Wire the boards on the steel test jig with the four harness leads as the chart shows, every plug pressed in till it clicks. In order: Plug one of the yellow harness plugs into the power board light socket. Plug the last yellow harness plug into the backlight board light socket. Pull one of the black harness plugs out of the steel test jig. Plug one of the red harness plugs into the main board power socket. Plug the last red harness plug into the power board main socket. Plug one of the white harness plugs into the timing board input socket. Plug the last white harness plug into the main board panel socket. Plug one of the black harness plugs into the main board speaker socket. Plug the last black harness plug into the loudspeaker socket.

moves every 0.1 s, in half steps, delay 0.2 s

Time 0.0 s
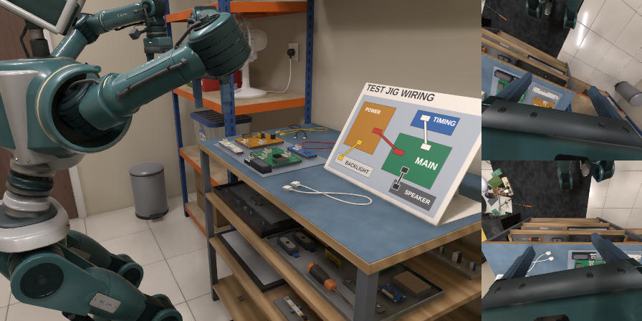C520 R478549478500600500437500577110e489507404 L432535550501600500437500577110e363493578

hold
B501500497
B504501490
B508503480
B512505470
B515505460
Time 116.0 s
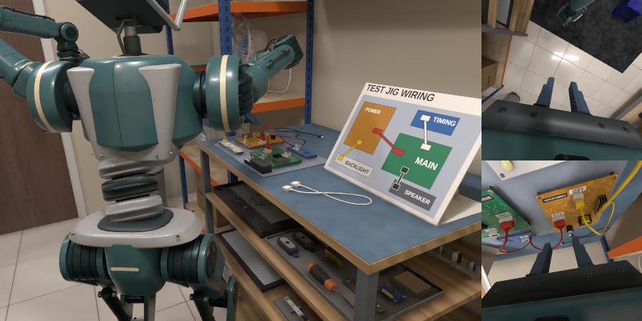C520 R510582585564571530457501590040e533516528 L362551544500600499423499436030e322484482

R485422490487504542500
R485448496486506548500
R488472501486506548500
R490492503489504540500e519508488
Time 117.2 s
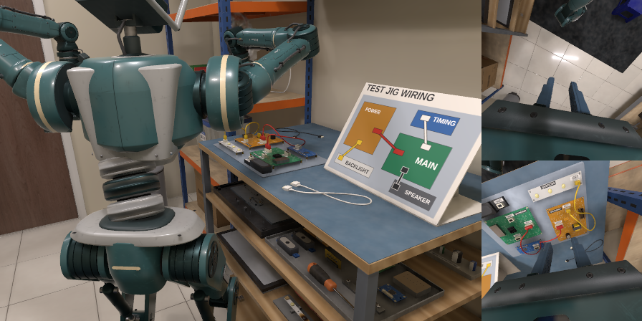C520 R504558583519597516462492592037e543510517 L362551544500600499423500436030e322484482

B500507482
B501511472
B501515463
B501519453
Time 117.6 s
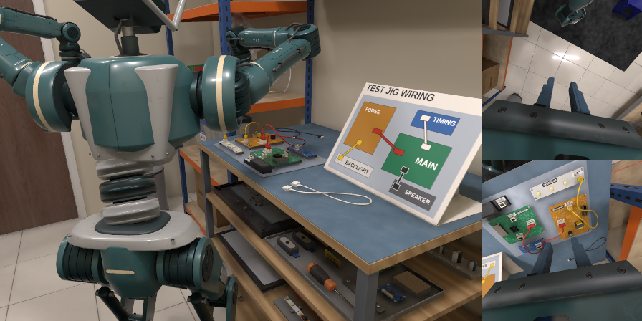C520 R507558580519597515465492593037e543510514 L363551547500600499421500439030e321484485

B501522446
B502525439
B502527434
B502529428
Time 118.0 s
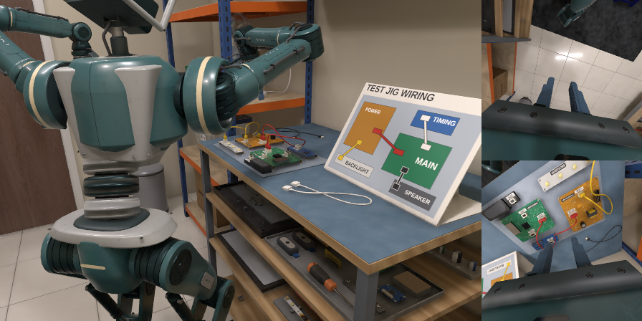C520 R516558570521597512480492598037e543510501 L368551558500600499413499452030e318484501

B503531424
B503532421
B503533420
B503533419
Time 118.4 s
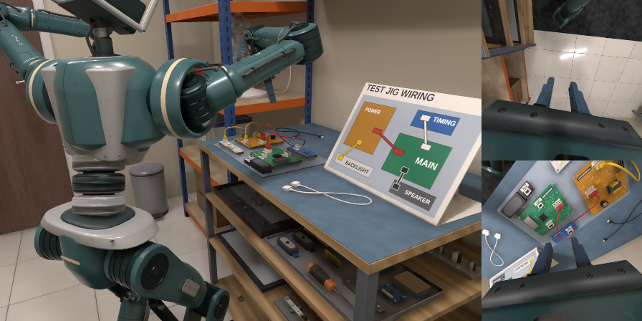C520 R526558552523597507502492600037e537510479 L379551573499600500404499472030e318484528

B503532420
B503531423
B503530425
B502529429
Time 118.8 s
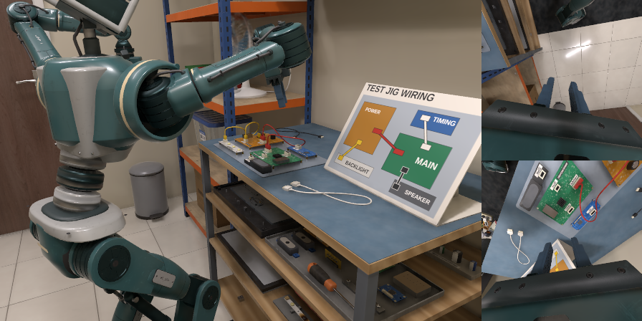C520 R532558530525597501526492596037e525510457 L395551586499600500400499496030e325484558

B502526435
B502524442
B501521449
B501518457
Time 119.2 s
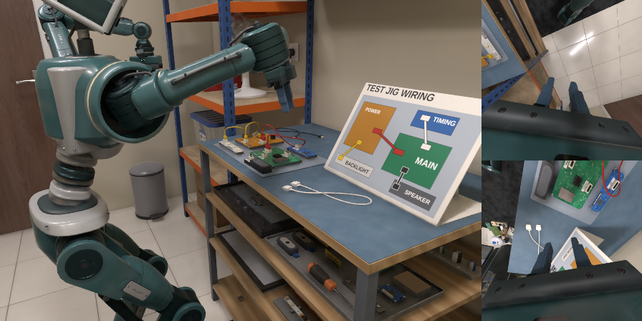C520 R533558511524597496545492589037e511510441 L411551595499600500401499517030e337484582

B501514465
B500510474
B500506484
hold
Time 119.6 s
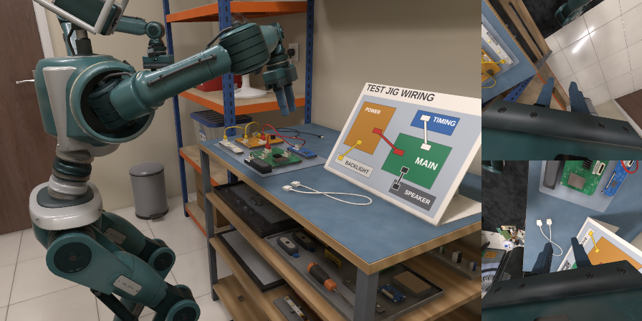C520 R532558500524597493556492583037e500510432 L421551598499600500404499529030e347484596

hold
hold
hold
hold
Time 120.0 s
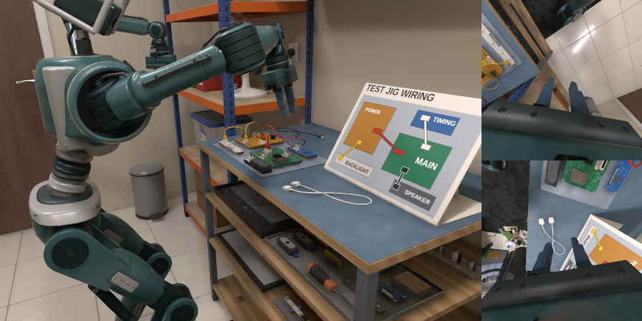C520 R532558498524597493557492582037e498510430 L422551598499600500405499531030e349484598

hold
R499512494505502507500
R500528486510502515500
R503546475517504526500
R504560469525506537500
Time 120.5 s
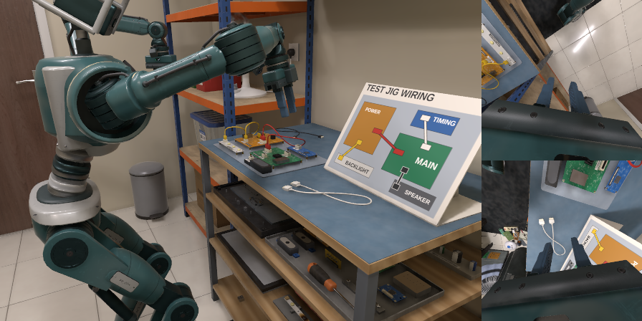C520 R532559498522597494558492581037e498511430 L422551598499600500405500531030e349484598

R506572463532506547500
R505578461536506552500
R503582459541506554500
R501580458541506554500
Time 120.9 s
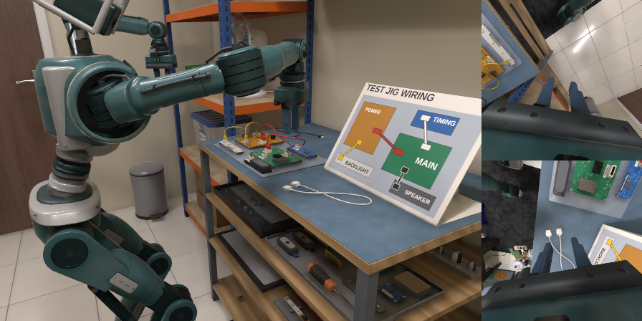C520 R533571492496599511562494578037e498521420 L422551598499600500405500531030e349484598

R499574460536506548500
R498564468531506541500
R497546478522506530500
R498530484512504519500
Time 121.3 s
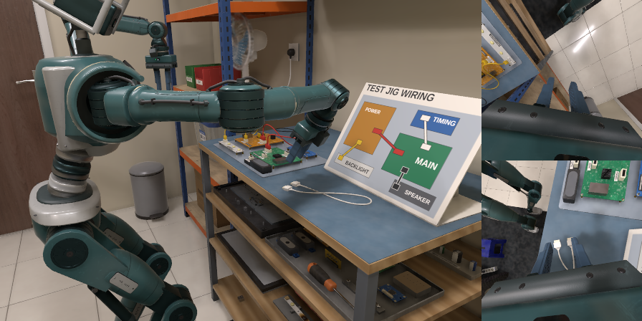C520 R533589483460583539568498574037e497536413 L422551598499600500405500531030e349484598

R499516492505500507500
R500506498502500502500
hold
hold
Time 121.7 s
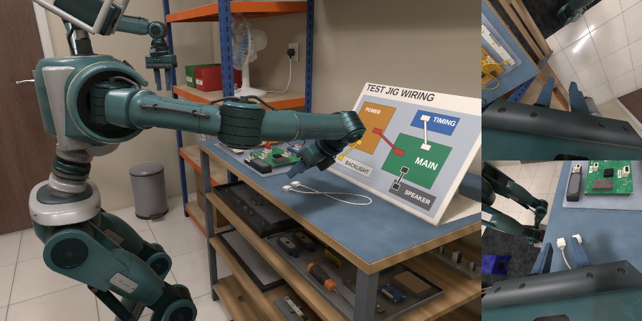C520 R533596479450571549570500572037e497543414 L422551598499600500405500531030e349484598

hold
R496510500498500500496
R490522501
R486536502500500500500e500506498
R484542502
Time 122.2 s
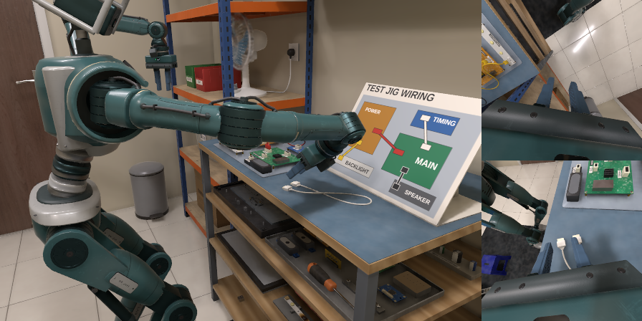C520 R532597479450571550570500571034e497543413 L422551598499600500405500531030e349484598

R488536503
R492528503
R496516502
R498510502
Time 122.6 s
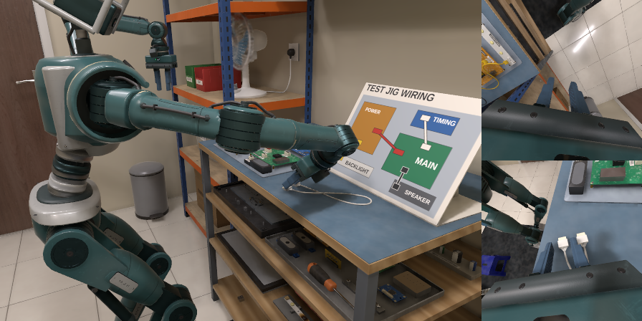C520 R529605479449571549570500571033e496545413 L422551598499600500405499531030e349484598

hold
hold
hold
R502504500
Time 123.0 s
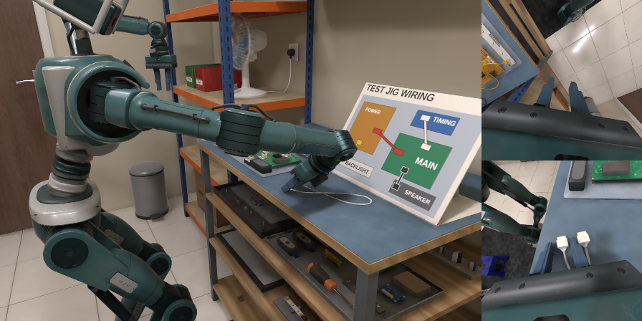C520 R529607480450571549570500571033e496547413 L422551598499600500405499531030e349484598

R500506500
R500508498
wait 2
R500506498
R500504498500500500467
hold
R500504500
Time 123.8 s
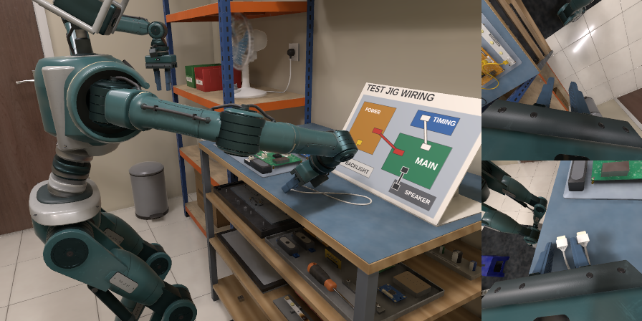C520 R529607480449570550570500571033e497547413 L422551598499600500405500531030e349484598

hold
hold
hold
R500496502
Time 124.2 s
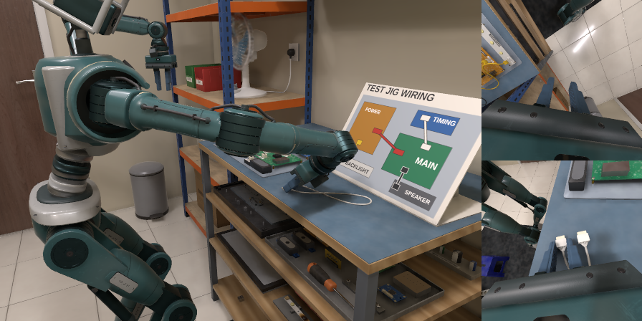C520 R529607480449570550570500571020e496547413 L422551598499600500405500531030e349484598

R500486504498498498500
R503470512499494492500
R507456523498488484500
R513442539497482476500
R520432552496476466500
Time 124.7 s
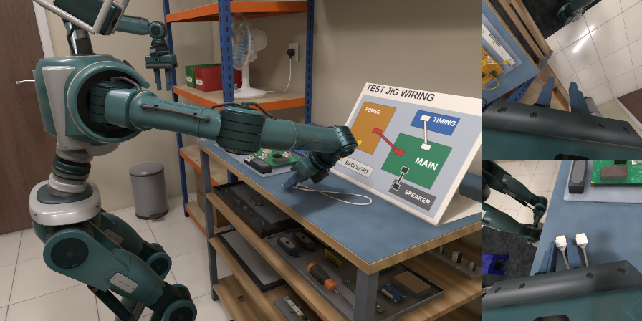C520 R529604481450572548569498573020e497545413 L422551598499600500405499531030e349484598

R533428558495472456500
R546428563492470451500
R552442566490472449500e518450566
R553460572490474447500e512450567
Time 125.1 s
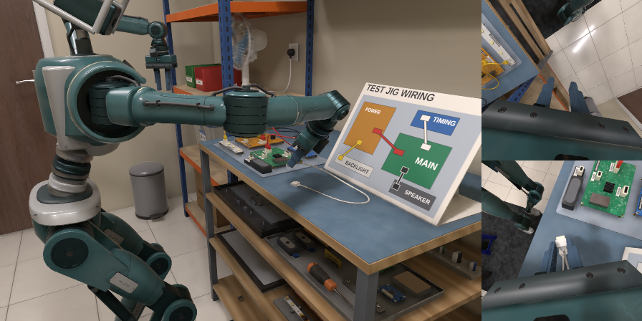C520 R534590491462584538553486584020e500537420 L422551598499600500405499531030e349484598

R546484581489474445500e508464566
R537502592489474445500
R525516606491472443500
R516524615493470442500
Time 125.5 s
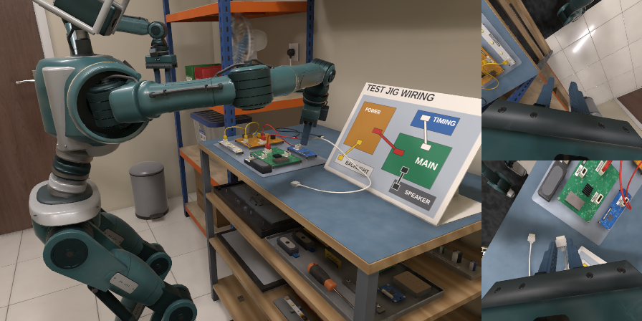C520 R545581507491596526527477594020e503528434 L422551598499600500405499531030e349484598

R506524620495470444500
R503522623495468444500
R500522621496468446500
R498520619494468448500
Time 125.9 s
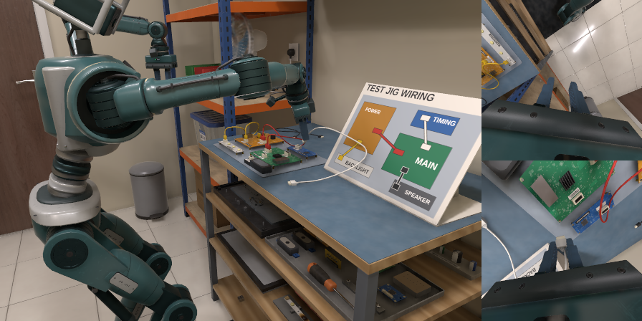C520 R549585531527594521496479598020e503526452 L422551598499600500405499531030e349484598

R497518605495472454500
R494514587497476462500
R497510563499482472500
R499508538498488482500
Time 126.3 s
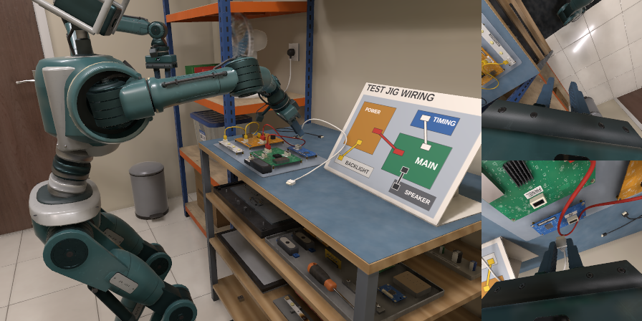C520 R549588556555579527467491594020e499528471 L422551598499600500405499531030e349484598

R500506518499494492500
hold
R500502500
hold
